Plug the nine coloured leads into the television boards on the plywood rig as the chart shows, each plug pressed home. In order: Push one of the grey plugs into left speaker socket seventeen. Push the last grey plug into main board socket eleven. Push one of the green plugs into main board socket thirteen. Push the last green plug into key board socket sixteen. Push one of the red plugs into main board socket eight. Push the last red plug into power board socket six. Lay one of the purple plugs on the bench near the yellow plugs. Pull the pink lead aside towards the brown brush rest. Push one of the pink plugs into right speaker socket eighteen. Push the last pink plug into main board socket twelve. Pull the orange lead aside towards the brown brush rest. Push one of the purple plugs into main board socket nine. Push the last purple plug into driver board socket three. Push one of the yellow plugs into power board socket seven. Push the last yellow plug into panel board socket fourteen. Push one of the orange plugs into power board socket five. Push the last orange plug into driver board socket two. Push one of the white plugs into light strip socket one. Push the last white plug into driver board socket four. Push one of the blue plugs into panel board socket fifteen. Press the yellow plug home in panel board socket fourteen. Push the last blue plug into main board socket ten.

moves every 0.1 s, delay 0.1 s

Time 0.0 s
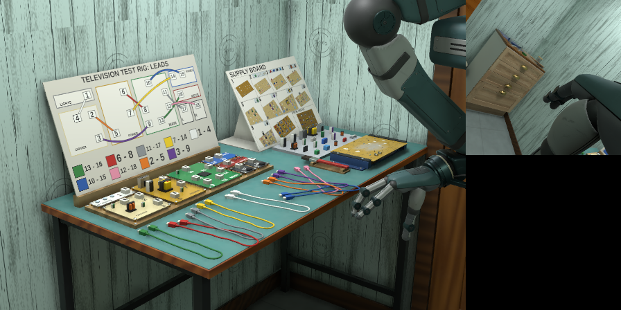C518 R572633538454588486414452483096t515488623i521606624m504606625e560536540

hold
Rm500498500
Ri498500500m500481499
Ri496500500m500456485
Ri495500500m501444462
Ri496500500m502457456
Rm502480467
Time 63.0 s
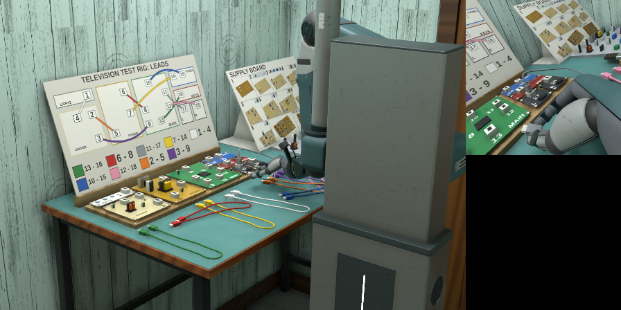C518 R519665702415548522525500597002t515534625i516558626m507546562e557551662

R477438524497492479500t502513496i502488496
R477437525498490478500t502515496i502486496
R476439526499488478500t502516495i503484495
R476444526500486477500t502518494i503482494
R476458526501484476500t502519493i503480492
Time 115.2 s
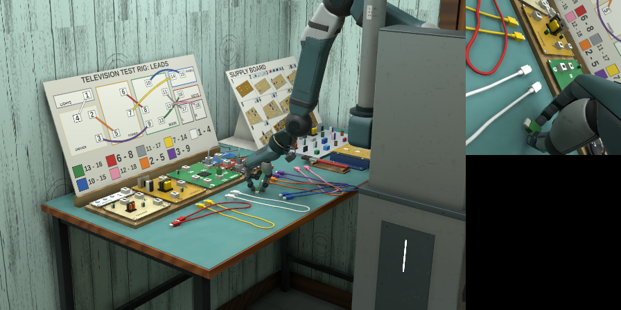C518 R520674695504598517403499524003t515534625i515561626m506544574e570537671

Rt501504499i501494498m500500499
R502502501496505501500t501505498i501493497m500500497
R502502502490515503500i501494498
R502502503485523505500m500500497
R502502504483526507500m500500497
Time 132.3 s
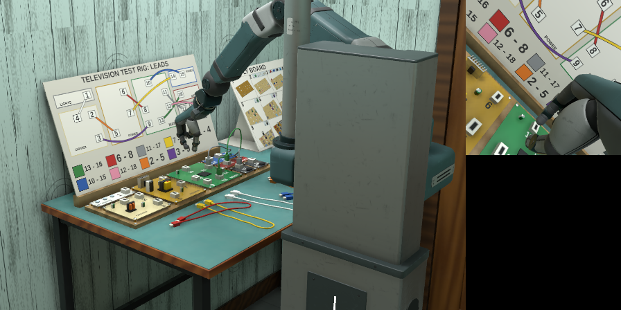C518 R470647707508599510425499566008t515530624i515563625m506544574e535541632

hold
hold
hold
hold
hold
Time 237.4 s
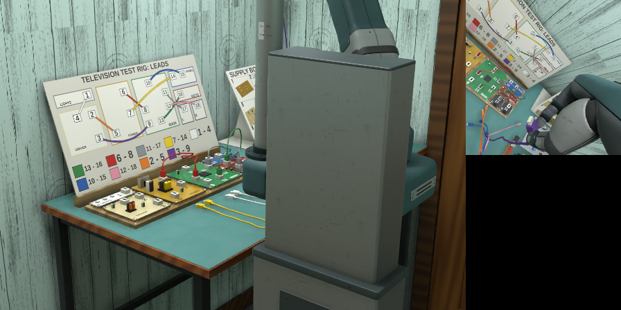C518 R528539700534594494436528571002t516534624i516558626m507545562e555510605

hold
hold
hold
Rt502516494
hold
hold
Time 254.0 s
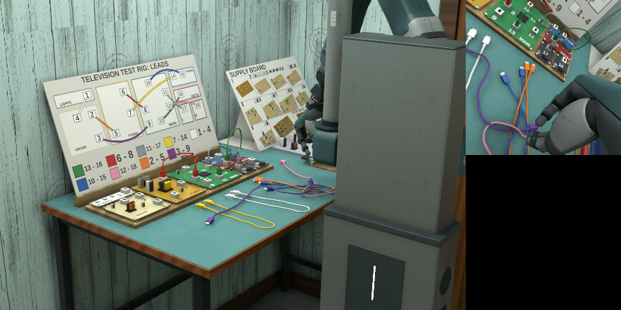C518 R557650694522597487437524574004t515533625i515561626m507543574e583513652

R495535503507481495500
R497522501505488498500
hold
hold
R500500499500500500500
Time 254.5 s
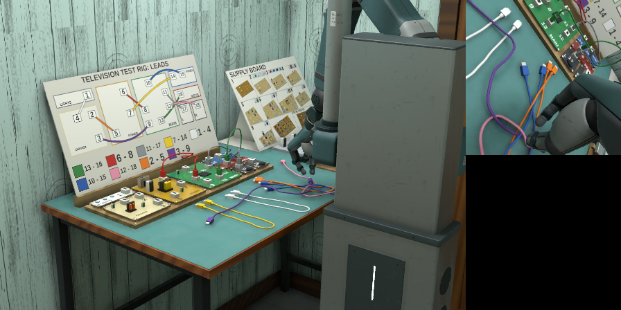C518 R556662696529596501424523561004t515533625i515561626m507543574e578520658

R500502499
R498510497500499500500
R496518494500498500500
R496521493
R496519494500499500500
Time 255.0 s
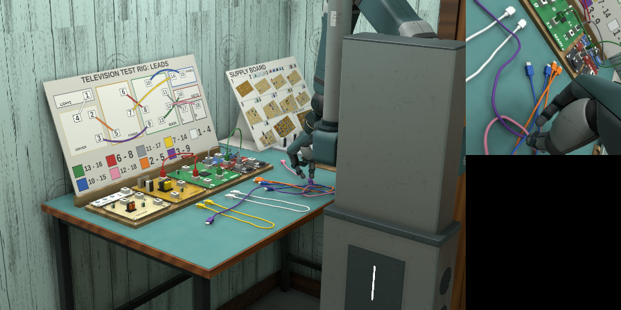C518 R555667694529596501423523559004t515533625i515561626m507543574e575524661

R498516497
R499512499
R499507499
hold
hold
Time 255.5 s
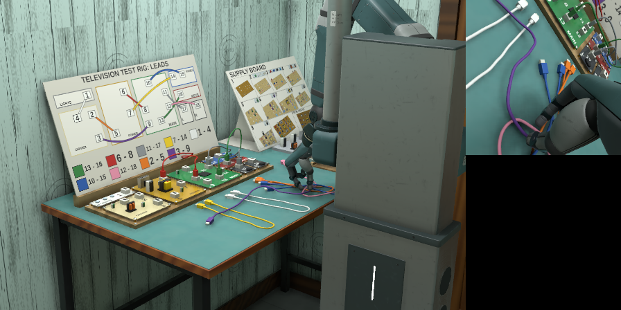C518 R554673693529596501422523559004t515533625i515561626m507543574e573529664

hold
hold
Rt500505500i500495500
Rt500506500i501494500
Rt500506500i501493500
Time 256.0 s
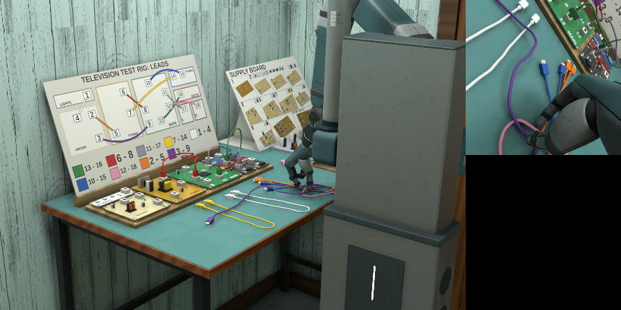C518 R554673693529596501422523559000t515537625i516557626m507543574e573529664

Rt500507499i501493499
Rt500505499
Rt501510497i502490497m500500498
Rt501515495i502486495m500500497
Rt501516494i502485494
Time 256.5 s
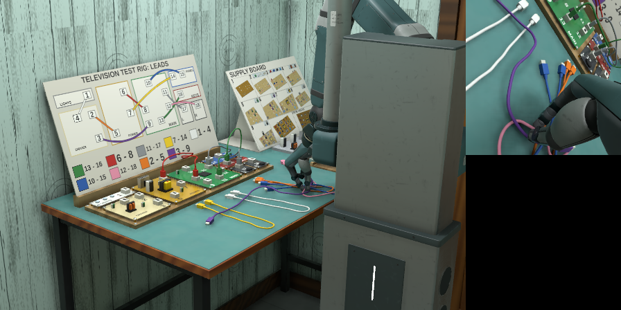C518 R554673693529596501422523559000t516539625i516553626m507544572e573529664

Rm500500497
R500498500t501516494i503485494m500500497
R500494500501499500500m500500497
R499489499m500500497
R497486498501499501500m500500497
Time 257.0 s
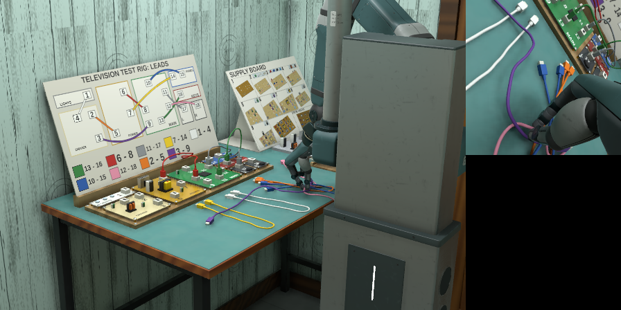C518 R553671693529596502422523558000t516539625i518553626m507544568e573527662

R496482498501499501500m500500497
R495480497501499501500m500500497
R494479496501499501500m500500497
R493478495m500501498
R491477494499500501500
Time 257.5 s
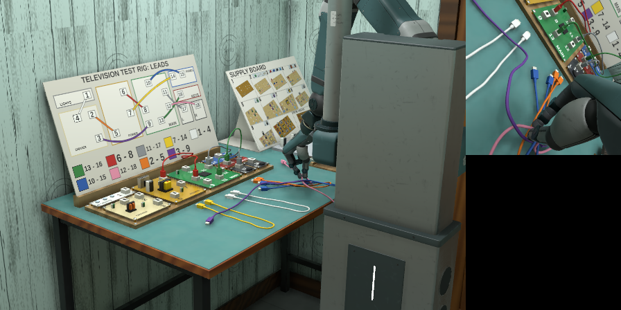C518 R550659691527596504420520557000t516539625i518553626m507544563e576519656

R490476492498501501500m500501499
R489476492498501501500
R489475492498501502500
R489476492498502501500
R489476491497502501500
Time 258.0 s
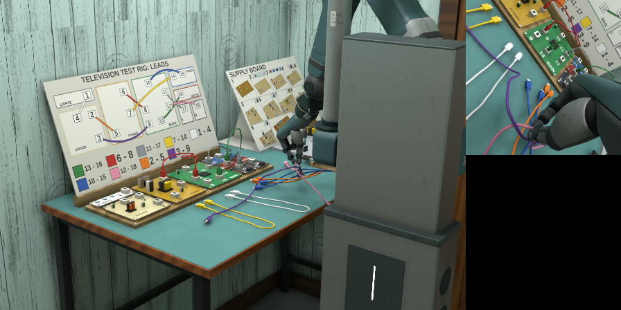C518 R544647687525597500421520558000t516539625i518553626m507545563e579510646

R492484494
R496493497
R499499499
hold
hold
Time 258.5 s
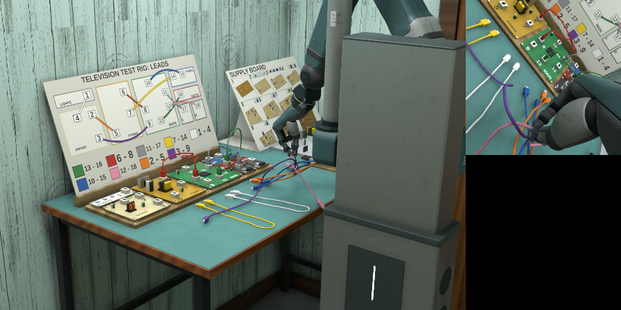C518 R543644686524597499421520558000t516539625i518553626m507545563e580508642

hold
hold
hold
hold
R499489502503494499500
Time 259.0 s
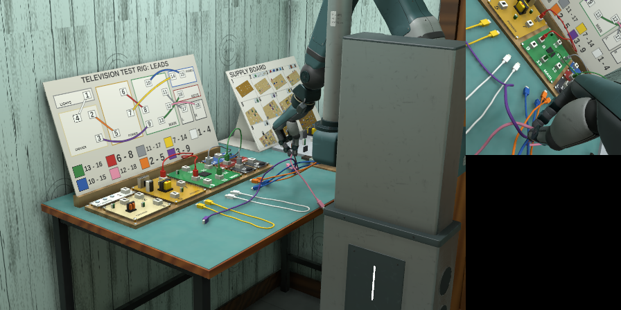C518 R543644686524597499421520558000t516539625i518553626m507545563e580508642

R498479503506487497500
R498474504508485497500
R498474504508485497500
R498474505508486497500
R498474505509486497500
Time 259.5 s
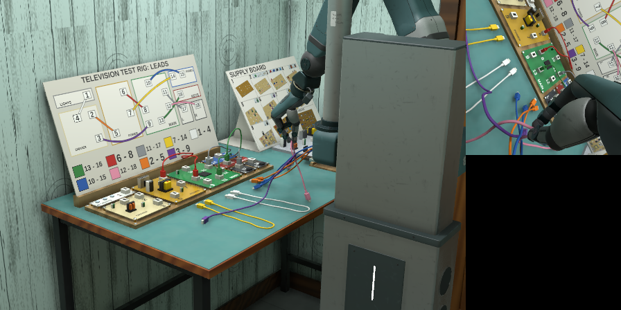C518 R542630689527594519410518538000t516539625i518553626m507545563e586502634

R499474504509487498500
R499474504509488498500
R499475505509489498500
R499475505509489499500
R499474505509490499500
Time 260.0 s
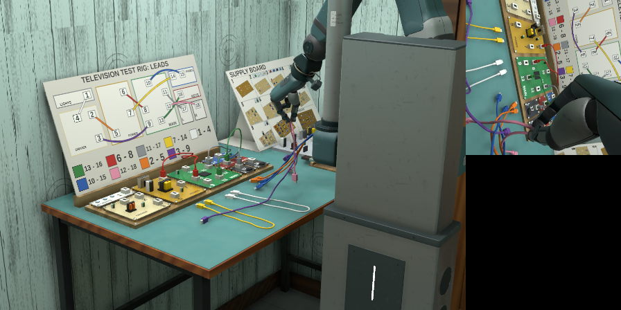C518 R541618692525589538404517523000t516539625i518553626m507545563e593498626

R499476504509491499500
R500485503506495500500
R500494502
hold
hold
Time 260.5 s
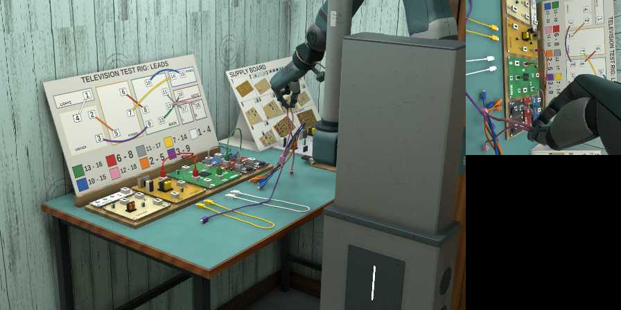C518 R541612694522585547403516517000t516539625i518553626m507545563e597496621

hold
hold
hold
R501500500
hold
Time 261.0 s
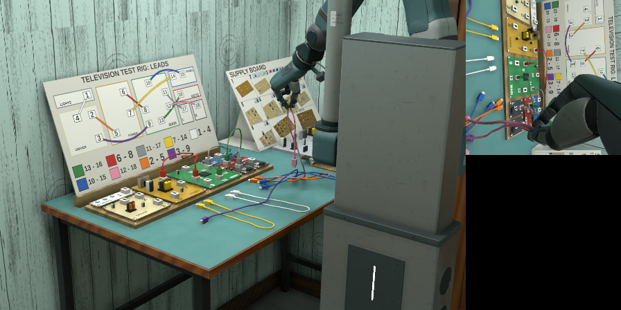C518 R541612694522585547403516517000t516539625i518553626m507545563e597496622

hold
hold
hold
hold
hold
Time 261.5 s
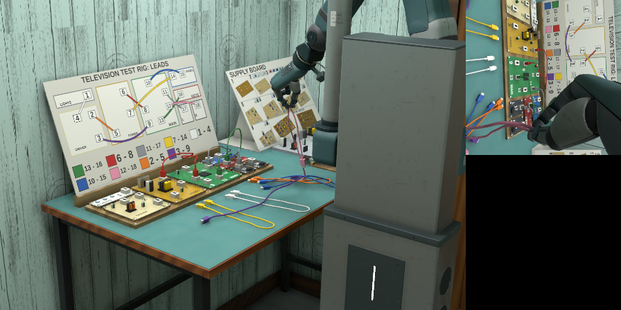C518 R541612694522585547403516517000t516539625i518553626m507545563e597496621

hold
hold
hold
hold
hold
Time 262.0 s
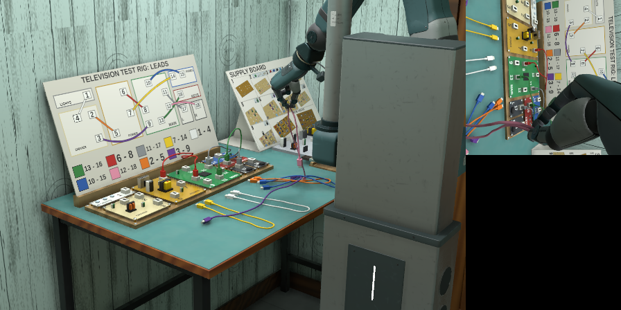C518 R541612694522585547403516517000t516539625i518553626m507545563e597496621

hold
hold
hold
R498491497499499499500
R496482494499498499500
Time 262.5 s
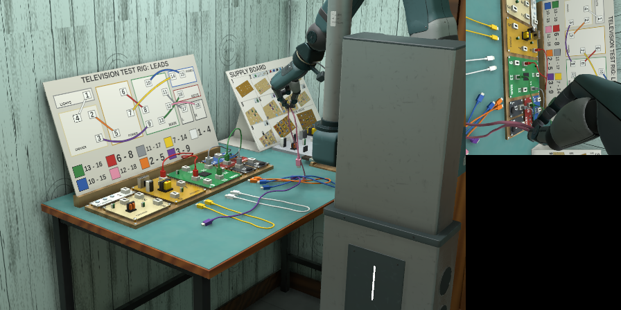C518 R541611693522585547403516516000t516539625i518553626m507545563e598496621

R495476492499498499500
R495477491498499499500
R495477492498499499500
R495477492498499499500
R495477492498499499500
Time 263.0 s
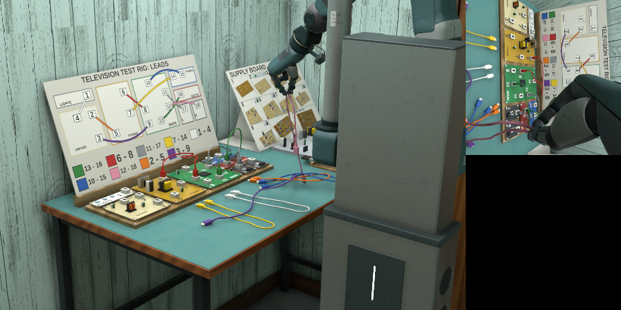C518 R538599689522586545403518513000t516539625i518553626m507545563e604494613

R496479492498499499500
R497486495499499499500
hold
hold
hold
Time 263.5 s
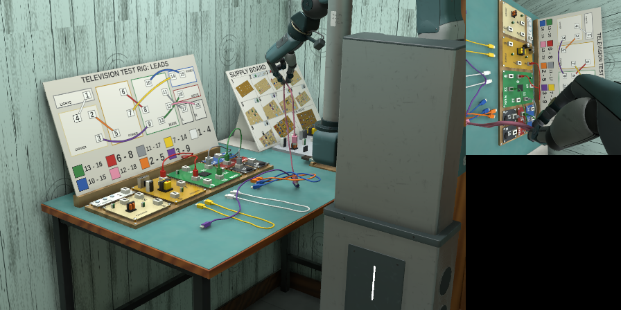C518 R537593687522587544403519511000t516539625i518553626m507545563e606494610

hold
hold
hold
hold
hold
